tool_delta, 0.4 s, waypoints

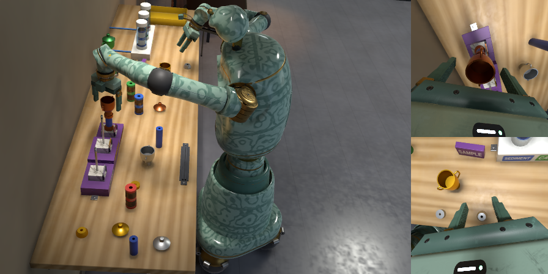R -26 1142 2101, -49 86 -13, -26 0 97, 54. L -296 1084 1492, 0 100 0, 87 0 -50, 102. Base. Camera 1259, 6 63 77, 100 -9 0

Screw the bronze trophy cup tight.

R500500500 L500500500500500500438 B500500500
